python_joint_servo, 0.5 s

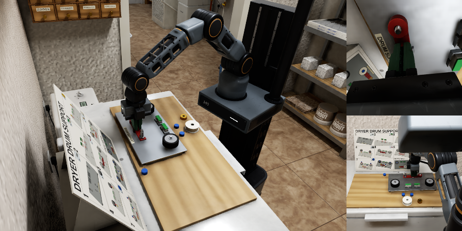R joints 2 44 76 0 60 -77, 611 -21 51, 0 0 -100, -96 27 0, 3. Torso joints 458. Camera 1056 629 657, -57 -59 -58, -74 67 6
arm.servo_j([0.039, 0.760, 1.330, 0.000, 1.054, -1.338])
arm.gripper.move(0.003)
torso.move(0.458)

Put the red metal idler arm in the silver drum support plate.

arm.servo_j([0.039, 0.768, 1.331, 0.000, 1.046, -1.339])
arm.gripper.move(0.015)
